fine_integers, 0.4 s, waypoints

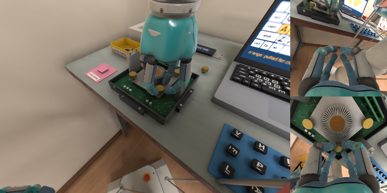R 291 -120 906, 0 0 -100, -88 -48 0, 23, tips 0 -18 122, 18 0 123, 0 18 123, -19 0 123. L 170 99 872, 19 -95 -26, -33 -31 89, 13, tips 0 14 123, 13 0 124, 0 -13 124, -13 0 123. Base. Head -21 50. Camera 148 -28 1065, 60 -23 -77, -36 -93 0
29061,-12008,90633,26997,-16022,1,2295,0,-1806,12242,1811,0,12260,0,1830,12311,-1868,0,12324,16951,9939,87249,18489,-1851,4109,1345,0,1354,12316,1349,0,12354,0,-1330,12368,-1335,0,12322,0,0,0,-3716,8730

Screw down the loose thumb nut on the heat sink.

29054,-11932,92865,27007,-16006,2,2569,0,-1921,12293,1935,0,12361,0,1919,12313,-1923,0,12326,16965,9941,87242,18491,-1852,4110,1320,0,1364,12316,1361,0,12352,0,-1343,12367,-1346,0,12320,-1,0,1,-3716,8727
